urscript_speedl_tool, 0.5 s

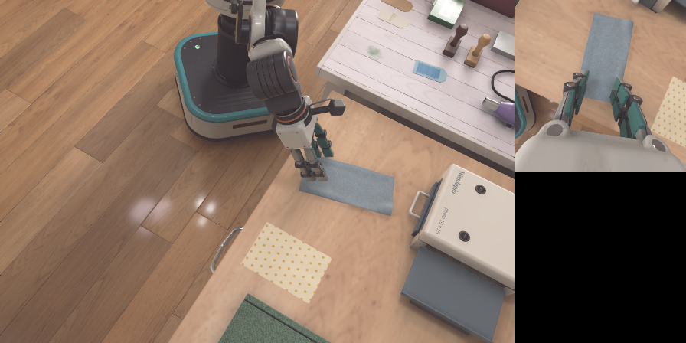R 207 815 516, 49 87 -12, -25 0 -97, 50. Camera 1603, 8 86 51, 100 -10 0

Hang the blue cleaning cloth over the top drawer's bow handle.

speedl(in_tool([-0.014, -0.002, 0.029, 0.01, 0.00, -0.01]), a=5)
rq_move(170)
